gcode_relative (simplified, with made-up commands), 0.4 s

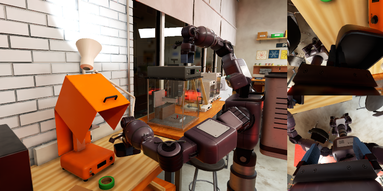R 382 74 642, 0 0 -100, 0 -100 0, 94. L 567 434 132, 0 0 -100, 82 -57 0, 4. Camera -58 1181 632, 56 -81 -17, -82 -57 0

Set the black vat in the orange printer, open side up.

T2 G91 G1 X22.3 Y45.3 Z0.8 A-0.2 B-0.1 C15.2 S0.0
